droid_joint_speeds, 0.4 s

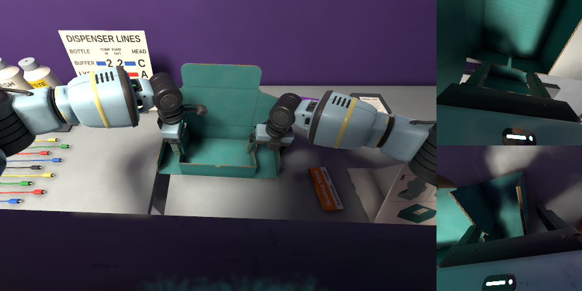R joints 89 31 -93 86 75 -73 59, 510 -153 30, 1 6 -100, -3 -100 -6, 110. L joints 97 31 -95 92 77 -79 -28, 505 143 87, 3 0 -100, -100 2 -3, 77. Torso joints 464. Base. Head 2 56. Camera 146 2 591, 56 2 -83, 4 -100 0

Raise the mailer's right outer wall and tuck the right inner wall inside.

[-0.07, -0.04, -0.01, -0.10, -0.04, 0.07, -0.04, 0.00, 0.00, -0.01, 0.00, -0.01, 0.00, 0.00, -0.01, 0.29, 0.000, 0.000, 0.000, 0.000, 0.00, 0.00]
